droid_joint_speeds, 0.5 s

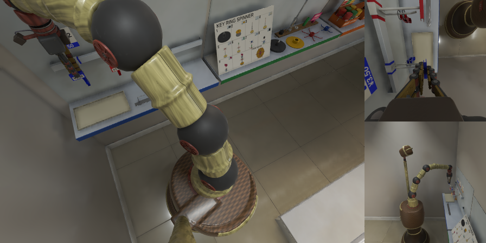R joints -17 22 13 67 3 75 118, 676 209 319, 2 6 -100, -98 20 -1, 8. Torso joints 155. Base. Camera 28 155 826, 35 -28 -89, -61 -79 0

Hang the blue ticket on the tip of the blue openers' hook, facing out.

[0.00, 0.00, 0.02, 0.03, 0.00, -0.04, 0.00, 0.95, 0.000, 0.000, 0.000, 0.000]
